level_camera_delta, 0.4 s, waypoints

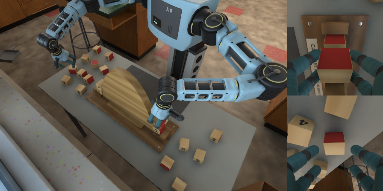R -462 672 767, 1 94 35, -100 -1 5, 47, tips 19 -32 131, 19 32 131, -19 32 131, -19 -32 131. L 62 639 361, -6 100 5, -63 1 -78, 40, tips 18 28 131, 19 -28 131, -19 -28 131, -19 28 131. Base. Camera 1520, -1 79 61, 100 1 0

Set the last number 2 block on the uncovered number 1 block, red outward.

R502507499500496499501t500499500i500501500m500501500r500499500 L497507503499500501485t500491498i500514496m500514496r500486496 B500500500
